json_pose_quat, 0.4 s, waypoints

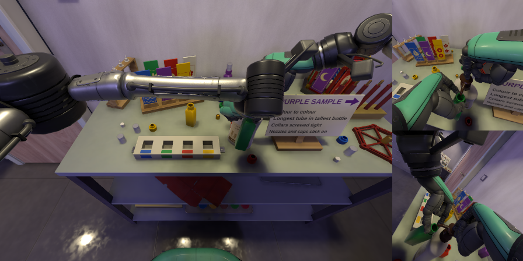R 504 -166 1019, 11 28 -95, 33 89 30, 0, tips 21 44 80, 17 47 124, 6 43 74, -10 40 66, -22 39 60. L 459 -148 978, 17 -50 -85, -85 -50 13, 8, tips 15 -30 124, 16 -62 126, 7 -45 63, -10 -43 56, -22 -42 51. Base. Head 0 40. Camera 144 0 1277, 66 0 -75, 0 -100 0
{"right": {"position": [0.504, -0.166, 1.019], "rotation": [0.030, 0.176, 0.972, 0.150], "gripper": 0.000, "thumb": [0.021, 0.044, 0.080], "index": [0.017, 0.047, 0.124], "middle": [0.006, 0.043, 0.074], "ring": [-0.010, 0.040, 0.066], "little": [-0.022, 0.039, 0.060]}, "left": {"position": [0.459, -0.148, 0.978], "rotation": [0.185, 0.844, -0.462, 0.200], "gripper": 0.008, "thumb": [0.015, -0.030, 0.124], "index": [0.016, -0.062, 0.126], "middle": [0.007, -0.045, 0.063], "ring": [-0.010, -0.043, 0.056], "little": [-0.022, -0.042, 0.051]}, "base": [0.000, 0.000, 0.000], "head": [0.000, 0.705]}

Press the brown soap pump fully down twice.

{"right": {"position": [0.505, -0.166, 1.061], "rotation": [0.026, 0.189, 0.971, 0.141], "index": [0.017, 0.050, 0.125]}, "left": {"position": [0.460, -0.148, 0.978], "gripper": 0.000, "thumb": [0.017, -0.047, 0.119], "index": [0.018, -0.044, 0.119], "middle": [0.007, -0.044, 0.063], "ring": [-0.010, -0.043, 0.055]}}
